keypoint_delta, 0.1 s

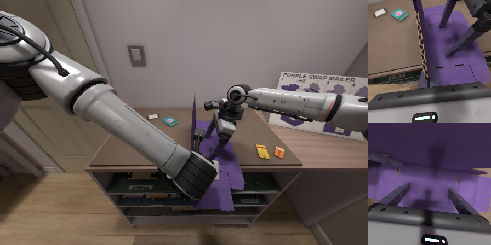R 108 407 380, -28 96 2, 6 0 100, 127. L 28 402 276, 4 80 60, 100 -1 -5, 3. Base. Camera 436, 0 59 81, 100 0 0

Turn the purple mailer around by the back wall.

R500504499500500496500500505 L501503501494500498503500498 B500500500
